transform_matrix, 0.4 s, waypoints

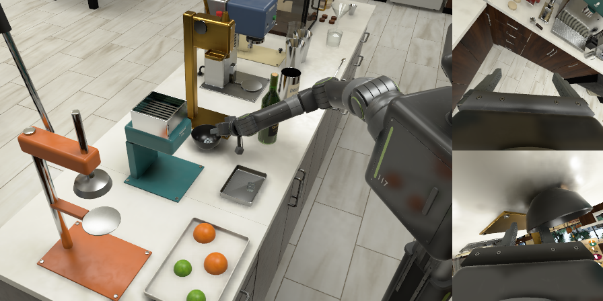R 300 -764 945, 25 -74 -62, 96 12 24, 44. L 457 626 1476, 47 48 -74, 86 -45 25, 110. Camera 770 475 1972, -29 -71 -65, -94 35 3
right matrix: 0.104 0.963 0.248 0.300 0.660 0.120 -0.742 -0.764 -0.744 0.241 -0.623 0.945; gripper: 0.044
left matrix: 0.211 0.858 0.469 0.457 0.758 -0.446 0.476 0.626 0.617 0.255 -0.745 1.476; gripper: 0.110

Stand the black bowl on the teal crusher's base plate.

right matrix: 0.104 0.963 0.248 0.300 0.659 0.120 -0.742 -0.764 -0.745 0.241 -0.623 0.945; gripper: 0.004
left matrix: 0.211 0.858 0.469 0.457 0.758 -0.446 0.476 0.626 0.617 0.256 -0.744 1.476
